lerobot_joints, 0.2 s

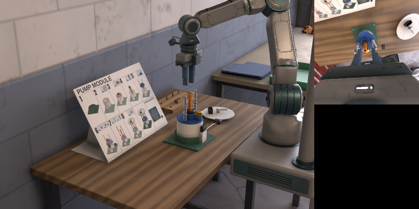R joints -117 -34 -79 116 -34 74 57, 420 87 251, -1 0 -100, -11 -99 0, 29. Torso joints 530. Base. Camera -380 1515 808, 51 -77 -37, -83 -55 -1
{"j1.pos": -117.0, "j2.pos": -33.7, "j3.pos": -79.3, "j4.pos": 116.3, "j5.pos": -34.3, "j6.pos": 74.2, "j7.pos": 56.8, "grip.pos": 26, "t1.pos": 530.3, "forward.pos": 0.0, "left.pos": 0.0, "turn_left.pos": 0.0}

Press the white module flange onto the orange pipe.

{"j1.pos": -115.8, "j2.pos": -31.8, "j3.pos": -82.4, "j4.pos": 114.9, "j5.pos": -32.9, "j6.pos": 73.0, "j7.pos": 61.3, "grip.pos": 26, "t1.pos": 530.3, "forward.pos": 0.2, "left.pos": 0.0, "turn_left.pos": 0.0}
